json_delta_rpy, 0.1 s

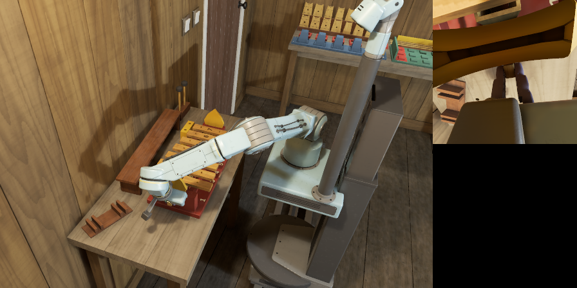R 449 456 73, 0 -40 -92, -100 -3 2, 15. Base. Camera 48 1176 979, 25 -74 -62, -93 -35 5

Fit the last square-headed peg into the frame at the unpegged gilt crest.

{"arm": {"position": {"x": 0.2, "y": -4.1, "z": -0.2}, "grip": 0.14}}
